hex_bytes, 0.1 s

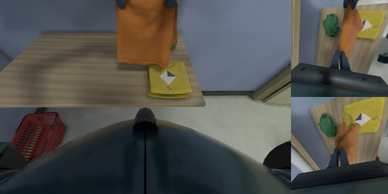R 70 99 392, -17 85 49, 1 50 -87, 7. L -66 100 389, 19 85 49, -1 50 -87, 6. Base. Head 0 55. Camera 1182, 0 82 57, 100 0 0

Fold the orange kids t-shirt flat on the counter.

800800800800800800F1D800800800800800800F2E80087C800800800
